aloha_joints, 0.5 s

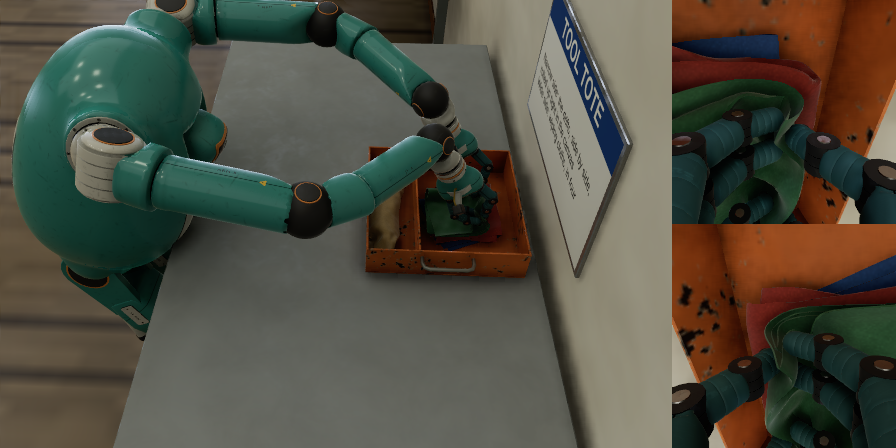R joints 95 32 -67 60 61 -65 -125, 717 -52 60, 49 10 -87, -87 7 -49, 0, tips 0 -9 144, 12 8 145, -12 7 145. L joints 103 31 -82 58 -107 56 58, 719 31 62, 50 -12 -86, 87 5 50, 1, tips 0 10 144, 12 -8 145, -12 -8 145. Torso joints 439. Base. Camera 466 -1039 1022, -3 70 -71, 100 5 0
[1.790, 0.544, -1.438, 1.019, -1.876, 0.980, 1.009, 0.00, 0.000, 0.010, 0.144, 0.012, -0.008, 0.145, -0.012, -0.008, 0.145, 1.657, 0.551, -1.172, 1.054, 1.071, -1.126, -2.188, 0.00, 0.000, -0.009, 0.144, 0.012, 0.008, 0.145, -0.012, 0.007, 0.145, 0.439, 0.000, 0.000, 0.000]

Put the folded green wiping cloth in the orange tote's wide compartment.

[1.798, 0.532, -1.433, 0.986, -1.871, 0.976, 0.987, 0.25, 0.000, 0.025, 0.145, 0.012, -0.024, 0.147, -0.012, -0.023, 0.146, 1.670, 0.540, -1.167, 1.017, 1.074, -1.117, -2.211, 0.24, 0.000, -0.025, 0.145, 0.012, 0.023, 0.146, -0.012, 0.024, 0.146, 0.439, 0.000, 0.000, 0.000]
